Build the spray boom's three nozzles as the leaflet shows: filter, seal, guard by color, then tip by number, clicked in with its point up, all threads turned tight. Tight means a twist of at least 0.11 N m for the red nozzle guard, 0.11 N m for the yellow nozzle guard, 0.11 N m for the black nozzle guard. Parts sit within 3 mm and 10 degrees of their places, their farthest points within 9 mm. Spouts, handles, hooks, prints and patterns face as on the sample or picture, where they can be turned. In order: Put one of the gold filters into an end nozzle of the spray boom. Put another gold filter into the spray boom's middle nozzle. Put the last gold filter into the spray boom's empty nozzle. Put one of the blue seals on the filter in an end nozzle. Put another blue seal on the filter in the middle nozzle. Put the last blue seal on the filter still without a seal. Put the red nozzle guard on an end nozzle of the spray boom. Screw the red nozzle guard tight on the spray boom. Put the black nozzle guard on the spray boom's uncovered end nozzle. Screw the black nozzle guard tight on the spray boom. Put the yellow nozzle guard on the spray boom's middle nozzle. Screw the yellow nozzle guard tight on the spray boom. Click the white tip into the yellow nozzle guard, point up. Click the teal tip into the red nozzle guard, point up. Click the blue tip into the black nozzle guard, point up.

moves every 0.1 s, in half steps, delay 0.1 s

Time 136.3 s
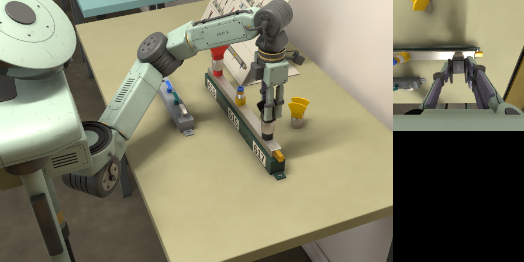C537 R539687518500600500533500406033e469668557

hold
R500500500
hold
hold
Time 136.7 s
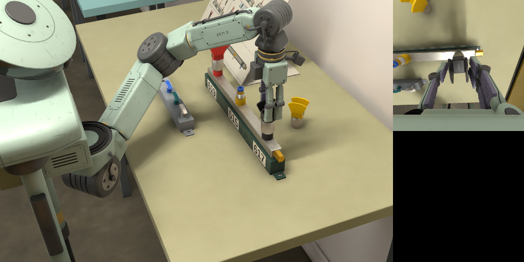C537 R539687518500600500529500404047e469668557

R508494503500502500504e500488494
R523484508e507482484
R541472516e516472470
R558464522e526464457
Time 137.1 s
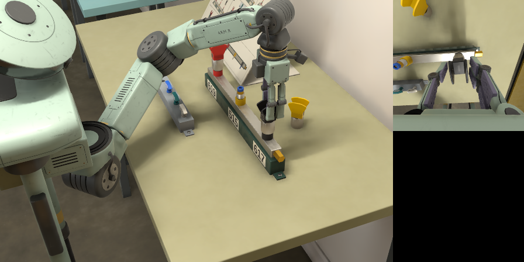C537 R542685520500600500527500404051e471665554

R558470522500496500500e527466455
R547486520499490498500
R534498521501472497503
R525502525502446499500
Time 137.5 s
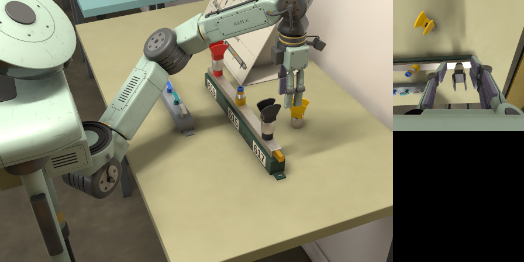C537 R552680524499600499531500405051e476660547

R517500526502424499500e500488489
R513500523502412499500e494482490
R510500520502406499500e494486491
R509506516500406500500
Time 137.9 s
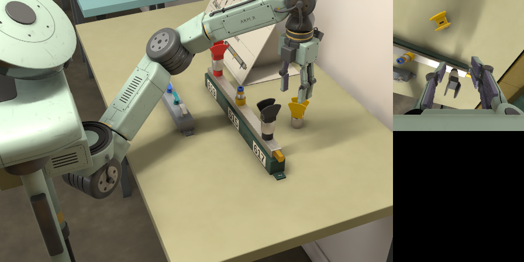C537 R557680529500600500579500439054e477658544

R506508515499406498500
R506508515500408500500
R503508514500406500500
R505510513500406500500
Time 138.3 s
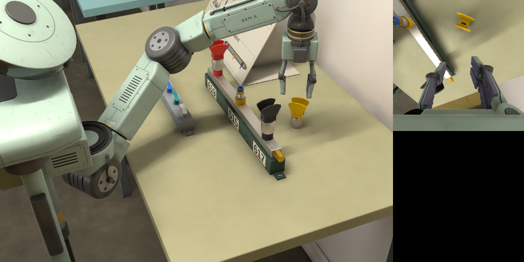C537 R558681532500600500600500504054e477658544

R506510515500406500500
R505508513500406500500
R505510513500404500500
R504510516500406500500
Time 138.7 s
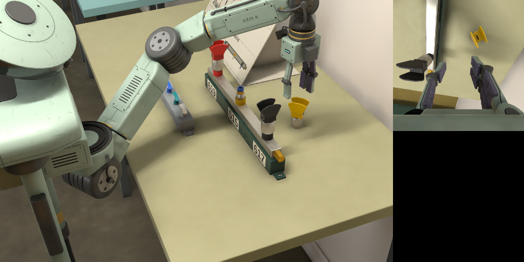C537 R559684535500600500573500568054e477658545

R504510516500406500500
R504510516500406500500e503506503
R505510513500406500500e503506503
R505510513500406500500e501504502
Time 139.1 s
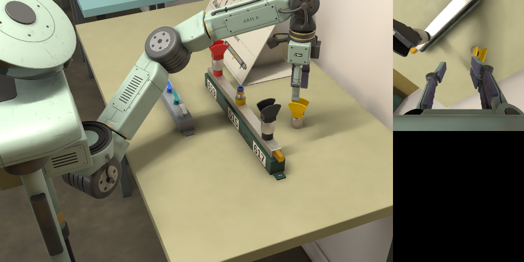C537 R560686539500600500512500599054e477659545

R503508514500406500500e501500502
R504510516500404500500e501502502
R504510516500406500500
R503510514500404500500
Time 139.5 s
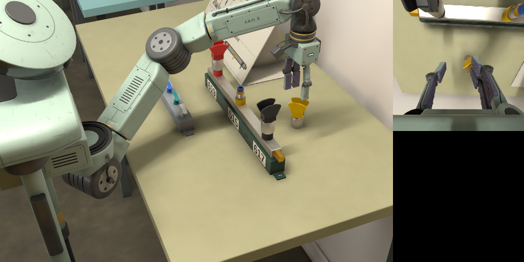C537 R561688542500600500446500584054e477659545

R503510514500406500500e505512507
R503510514500406500500e506514509
R505512513500406500500e505510507
R503510514500406500500e505510507
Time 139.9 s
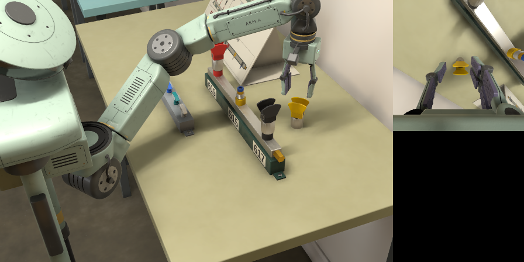C537 R562690544500600500407500537054e477661546

R503510514500404500500
R504510516500406500500
R504512516500406500500
R505514517500408500500e499494496
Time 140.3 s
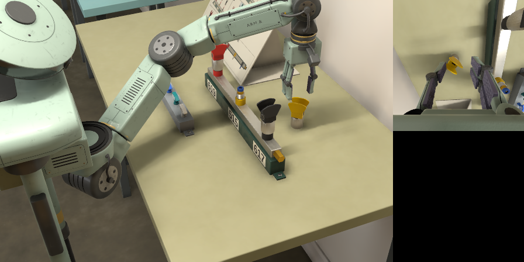C537 R563692547500600500405500467054e478662547

R506516519500412500500e500494496
R506518521500424500500e501498497
R506520521500446500500
R506522519500468500500
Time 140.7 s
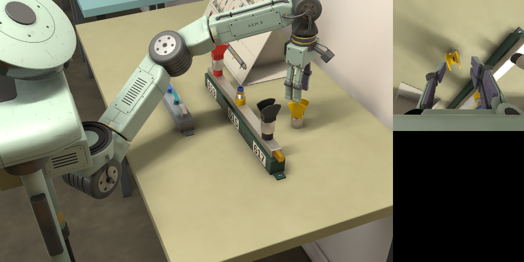C537 R564696552500600500447500415054e478662547

R505518513500484500500
hold
R500500500
hold
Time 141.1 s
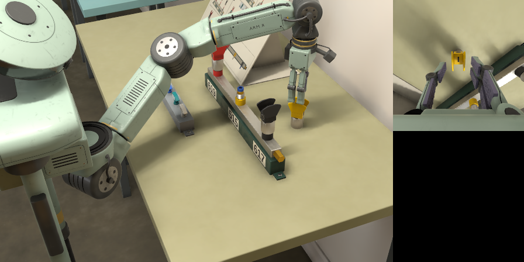C537 R565699554500600499457499410054e478663547

hold
R500514500500498500500
R500530500500496500500
R499544503
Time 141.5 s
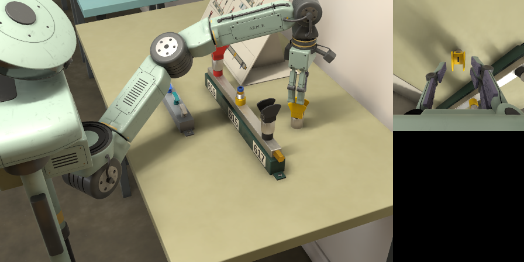C537 R565700554500600500457500410054e478663548

R499548503
R500540500
R500526500
hold
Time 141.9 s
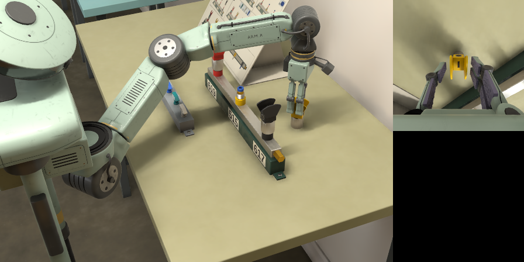C537 R565710554500600500458500409054e476667552

R500502500
hold
R501500497500500500474
hold
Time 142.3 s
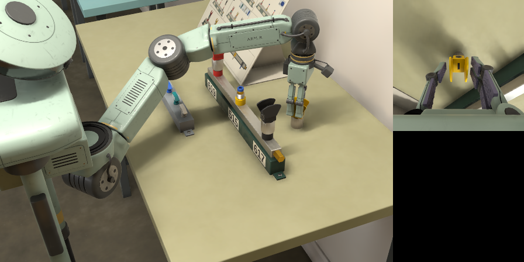C537 R565710555500600500458500409053e476667552

R500500500
hold
hold
hold
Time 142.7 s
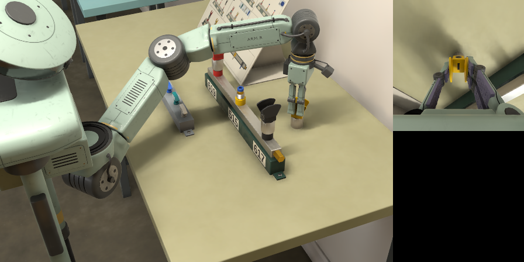C537 R565710554500600500458500409033e476667552

hold
R500500500500500500493
hold
hold
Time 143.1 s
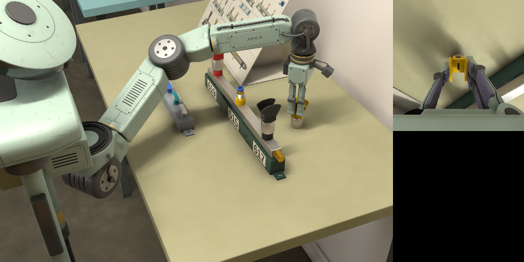C537 R565710554500600499458500409033e476667552

R500500500502500499504
hold
hold
hold
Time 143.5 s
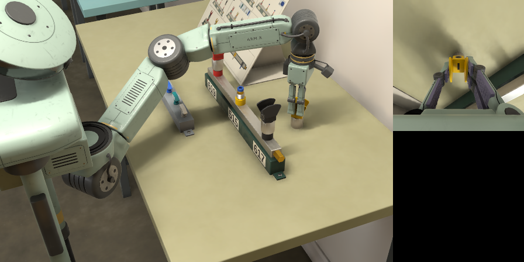C537 R565710554500600500458500409032e476667552

hold
hold
R501500502
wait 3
R500482500500502500500
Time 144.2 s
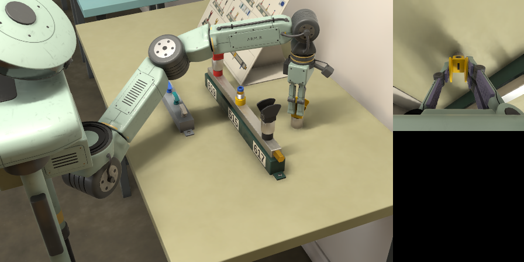C537 R565710555500600500458500409032e476667552

R497462499500508500500e506482487
R494442496500526500500e505476481
R490430496500548500500e505478481
R486432493500570500500e501482487
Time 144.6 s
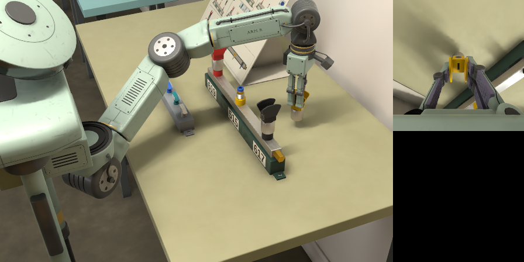C537 R564701554500600500446500416032e477664550

R481442490500584500500e497486493
R477452485500590500500e490488497
R473458485501592502500e486488501
R469464482501592502500e481488506
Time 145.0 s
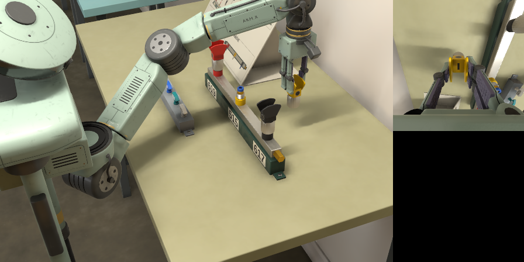C537 R559688551500600500404500472032e475660548

R467468481500592500500e477492511
R462472481498592501500e474496515
R460476479498592501500e472498517
R458484480501592502500e470502521
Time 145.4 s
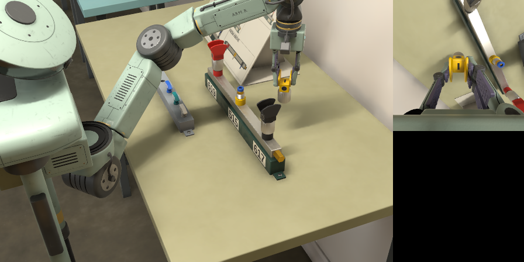C537 R552682548500600500405500530032e470659550

R454488482501592502500e470506523
R452490489498592501500e467508524
R453492495498592501500e466508522
R455494505501590502500e462504519
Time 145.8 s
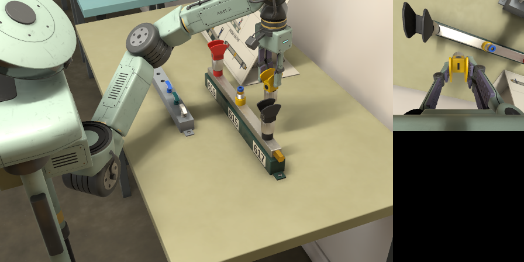C537 R542680545501600500446500584033e463660555

R454496514501592502500e458500519
R455496529498588501500e455498518
R456496541498582501500e456496513
R458488547501570502500e455488505
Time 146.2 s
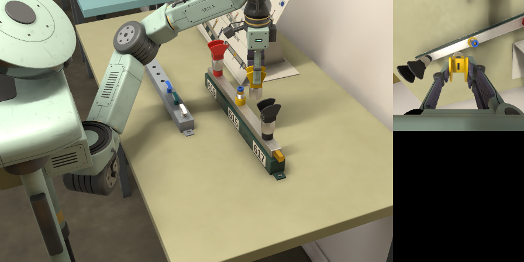C537 R531679550500600500516500599032e451660560

R461480548501550502500e461482498
R469484540500528500500e468486500
R478498530500512500500e477498503
R490504517
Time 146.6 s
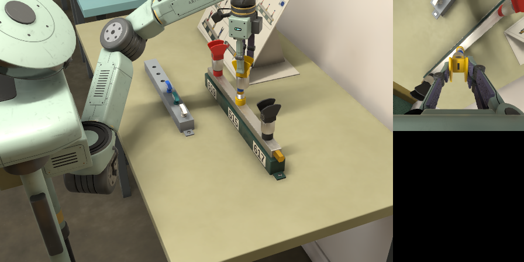C537 R524676559500600500540500592032e444658561

hold
hold
hold
R500514500
R499528498
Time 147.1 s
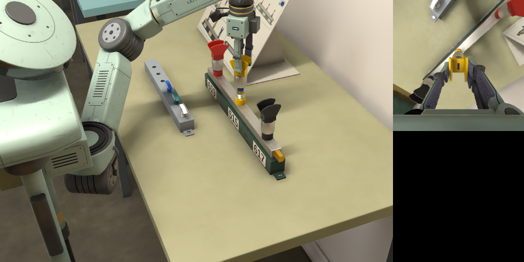C537 R524677559500600500540500592032e444658561

R499534498
R500530500
R500524500
R500518500
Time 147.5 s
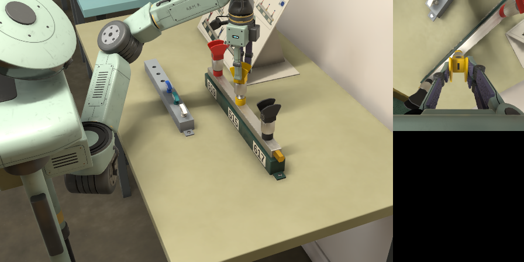C537 R524684559500600500540500592032e442662564

R500510500e494498500
hold
hold
hold
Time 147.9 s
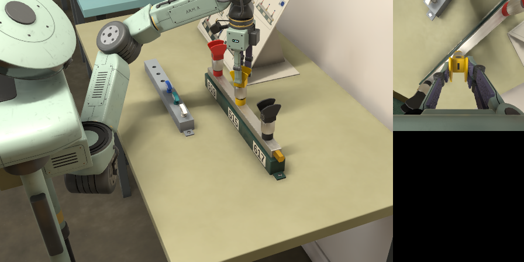C537 R524685559500600500540500592033e442661564

R500502500500500500510
hold
R500502500
hold
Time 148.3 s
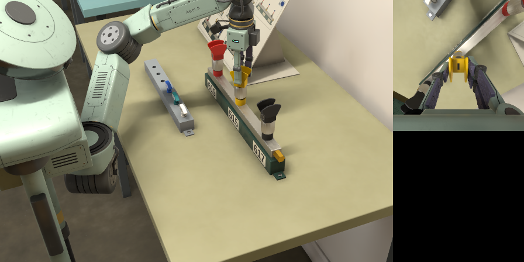C537 R524686559500600500540500592040e442661564

R500500500500486500527
R500500500500460500500
R500500500500434500500
R500500500500410500500e496492495
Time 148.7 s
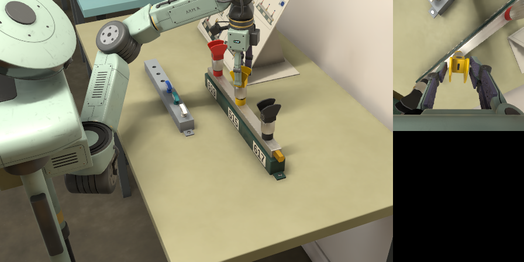C537 R524686559500600500521500598057e441660563

R500500500500398500500e497498499
R500500500500394500500e500500500
R500498500500394500500e501504504
R500498500500394500500
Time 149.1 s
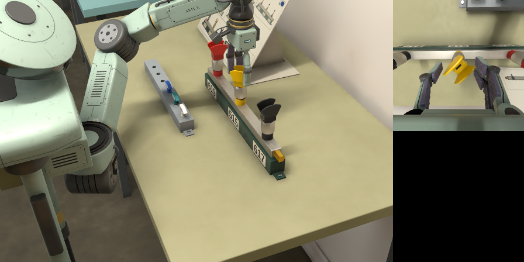C537 R524686559500600500449500586070e441660563

R500500500500392500500e500500500
R500500500500394500500e500502500
R502502499500394500500e503506503
R500500500500392500500
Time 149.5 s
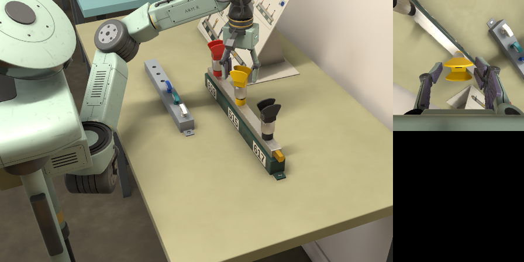C537 R524686559500600500403500523070e441660563

R500500500500396500500e500500500
R500500500500394500500e501504502
R500500500500394500500e501504502
R500500500500402500500
